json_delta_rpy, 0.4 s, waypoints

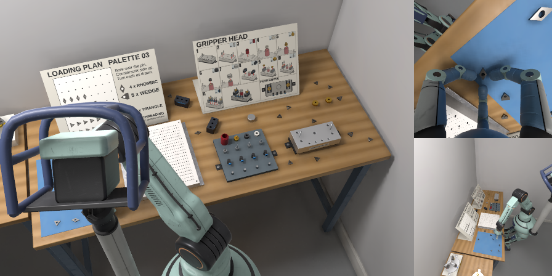R 316 260 7, 1 0 -100, 93 36 1, 26, tips 0 -21 132, 18 10 132, -18 10 132. Base. Camera -429 115 1409, 53 -17 -83, -31 -95 -1

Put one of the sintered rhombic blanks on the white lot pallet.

{"arm": {"position": {"x": -0.4, "y": 0.3, "z": -10.0}, "rotation": {"roll": 0.0, "pitch": 0.0, "yaw": -0.4}, "grip": 0.15, "thumb": {"thumb_x": 0.0, "thumb_y": 1.3, "thumb_z": -0.1}, "index": {"index_x": -1.5, "index_y": -0.7, "index_z": -0.2}, "middle": {"middle_x": 1.5, "middle_y": -0.9, "middle_z": -0.2}}}
